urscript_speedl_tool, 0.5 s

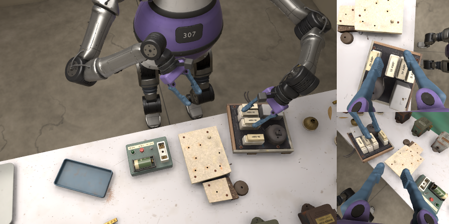R 88 751 445, 60 65 -47, -66 8 -75, 41. L 308 821 405, -49 86 -15, -49 -13 86, 50. Camera 957, 1 89 46, 100 -1 0

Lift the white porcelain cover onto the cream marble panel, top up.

speedl(in_tool([-0.001, 0.021, 0.158, -0.20, 0.01, -0.01]), a=5) # right
rq_move(178) # right
speedl(in_tool([-0.165, -0.037, -0.111, -0.28, 0.43, 0.52]), a=5) # left
rq_move(77) # left
